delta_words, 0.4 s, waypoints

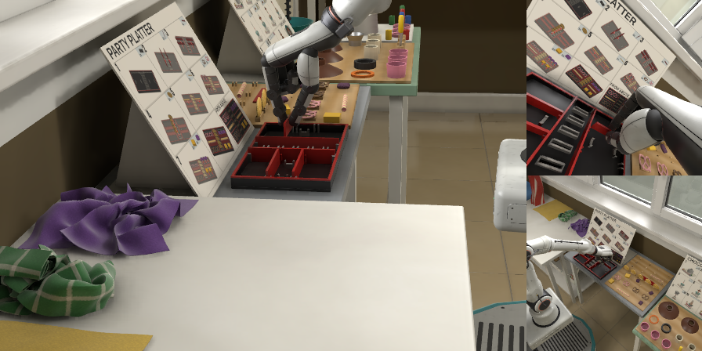R 30 477 1578, -6 100 5, -95 -8 30, 0, tips 21 55 176, 24 74 179, 9 64 89, -14 61 79, -31 59 72. Base. Camera 1266, -1 35 94, 100 4 0

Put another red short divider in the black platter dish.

R left 1 down 7 near 5 tipaway 2 ccw 1 tipleft 1t504511497i501488495m500500500r500500500l501499501 B500500500
